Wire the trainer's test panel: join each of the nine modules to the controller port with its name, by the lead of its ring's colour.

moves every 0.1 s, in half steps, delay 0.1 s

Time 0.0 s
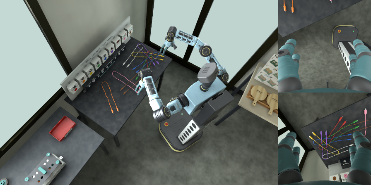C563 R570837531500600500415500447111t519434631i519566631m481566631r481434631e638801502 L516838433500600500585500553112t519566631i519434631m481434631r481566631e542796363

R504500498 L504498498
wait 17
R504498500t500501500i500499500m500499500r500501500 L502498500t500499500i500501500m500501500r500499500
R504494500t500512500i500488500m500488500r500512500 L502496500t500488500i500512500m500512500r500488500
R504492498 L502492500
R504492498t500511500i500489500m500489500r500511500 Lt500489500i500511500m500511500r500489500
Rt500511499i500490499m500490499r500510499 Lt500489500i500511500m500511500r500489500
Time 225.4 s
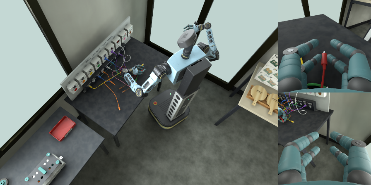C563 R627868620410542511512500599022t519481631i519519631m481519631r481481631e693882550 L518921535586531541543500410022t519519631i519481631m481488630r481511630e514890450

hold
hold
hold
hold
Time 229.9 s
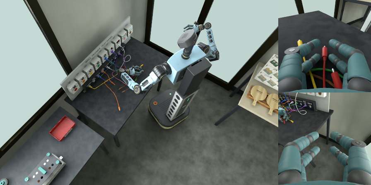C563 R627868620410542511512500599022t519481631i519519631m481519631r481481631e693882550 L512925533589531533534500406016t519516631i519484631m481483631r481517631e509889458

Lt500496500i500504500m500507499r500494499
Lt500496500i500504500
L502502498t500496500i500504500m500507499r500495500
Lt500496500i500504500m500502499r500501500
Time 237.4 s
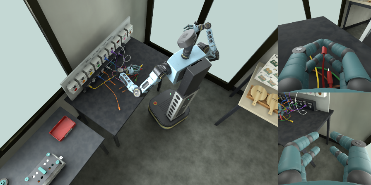C563 R627868620410542510512500599022t519481631i519519631m481519631r481481631e693882550 L506910529584531544546500411000t519503631i519493632m481490632r481506631e509885446

L431428421502448498500
L429442421502446498500
L427454423502446498500
L427462425502446498500
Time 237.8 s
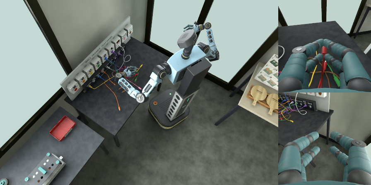C563 R627868620410542510512500599022t519481631i519519631m481519631r481481631e693882550 L496898518569531565568501427000t519503631i519493632m481490632r481506631e515881432

L427470429502446498500
L427478431502446498500
L426486435500446498500
L426492437500446498500
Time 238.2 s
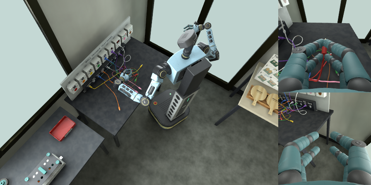C563 R627868620410542510512500599022t519481631i519519631m481519631r481481631e693882550 L484893507548529582586501449000t519503631i519493632m481490632r481506631e524880425

L426496439502444498500
L428498439502444500500
L428500439502444500500
L428500441502446500500
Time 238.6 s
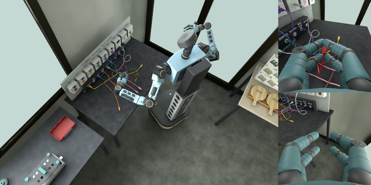C563 R627868620410542511512500599022t519481631i519519631m481519631r481481631e693882550 L472892498523528593597500476000t519503631i519493632m481490632r481506631e531881423

L428500441502446500500
L426500443502446500500e532504494
L426500443500444500500
L423502447500444500500
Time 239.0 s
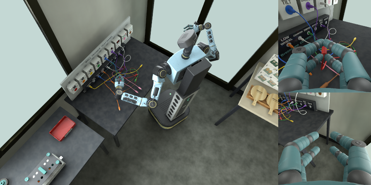C563 R627868620410542511512500599022t519481631i519519631m481519631r481481631e693882550 L460892490496527596600500504000t519503631i519493632m481490632r481506631e537883422

L419504450500444500500
L415508458502444502500
L410514466502446502500
L403522477502444502500
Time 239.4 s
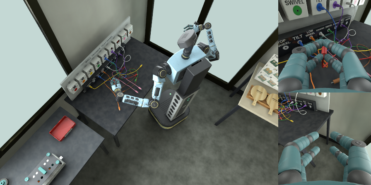C563 R627868620410542511512500599022t519481631i519519631m481519631r481481631e693882550 L447892482469527591595500533000t519503631i519493632m481490632r481506631e540884422

L399528489500444500500
L393538505500444500500
L393550517500444502500
L398566525502446502500
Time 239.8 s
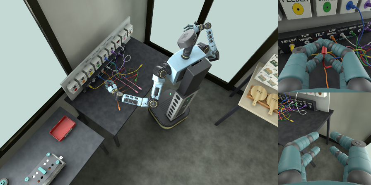C563 R627868620410542511512500599022t519481631i519519631m481519631r481481631e693882550 L431896479444527578581499558000t519503631i519493632m481491632r481506631e537886426

L406580532500450502500
L426586531500460502500e464522552
L446580528500470502500
L469558520498480502500
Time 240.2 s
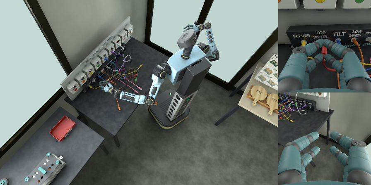C563 R627868620410542511512500599022t519481631i519519631m481519631r481481631e693882550 L416907483425526561563499577000t519503631i519493632m481491632r481506631e531890433

L485534511
hold
hold
L500502500500500500500
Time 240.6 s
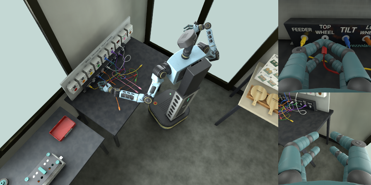C563 R627868620410542511512500599022t519481631i519519631m481519631r481481631e693882550 L412915485420526555556500583000t519503631i519493632m481491632r481506631e529892438

hold
hold
hold
hold
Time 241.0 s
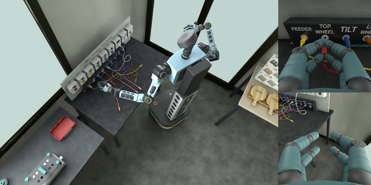C563 R627868620410542511512500599022t519481631i519519631m481519631r481481631e693882550 L411915485420526555556500583000t519503631i519493632m481491632r481506631e529892438

Lt500494495i500515491
Lt500509499i500494499m500523488r500479488
Lt500510499
Lt500512500i500495499
Lt500513501i500494499r500478488
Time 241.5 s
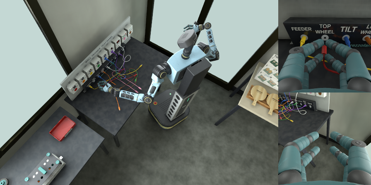C563 R627868620410542511512500599022t519481631i519519631m481519631r481481631e693882550 L411915485420526555556500583005t519511630i519490631m481490632r481507631e529892438

Li500493500
Li500492501m500516493r500485493
hold
hold
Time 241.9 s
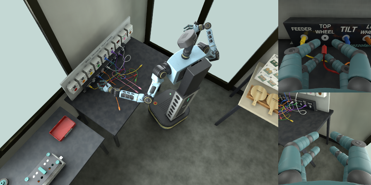C563 R627868620410542511512500599022t519481631i519519631m481519631r481481631e693882550 L411915485420526555556500583023t519522631i519483631m481490632r481507631e529892438

L491500507
L483500515502498502500
L475500520
L472502522
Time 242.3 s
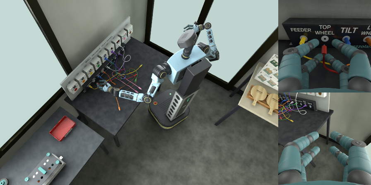C563 R627868620410542511512500599022t519481631i519519631m481519631r481481631e693882550 L410915486420525554556500583025t519522631i519481631m481490632r481507631e528892439

L475500520
L479500515
L485500511500498500500
L487500507
